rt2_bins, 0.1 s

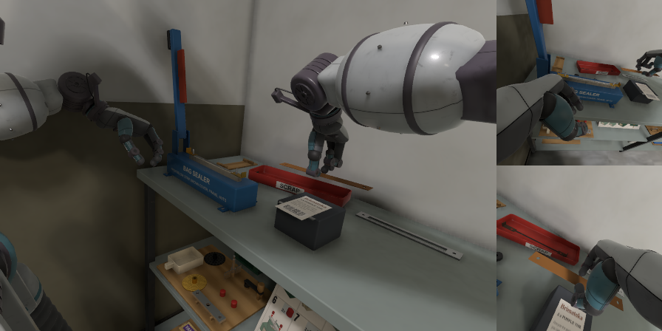R 572 -103 129, 3 1 -100, 100 2 3, 9, tips 24 36 133, 26 77 135, 9 55 83. L 293 272 107, 6 -71 -70, -98 -19 11, 30, tips 21 -33 153, 30 -83 155, 6 -83 155. Base. Camera -27 -439 334, 68 68 -29, 72 -68 10

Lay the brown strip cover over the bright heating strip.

0 122 147 128 128 128 128 242 128 128 128 128 128 128 128 128 128 128 128 128 128 128 128 189 128 128 128 128 128 128 128 128 128 128 128 128
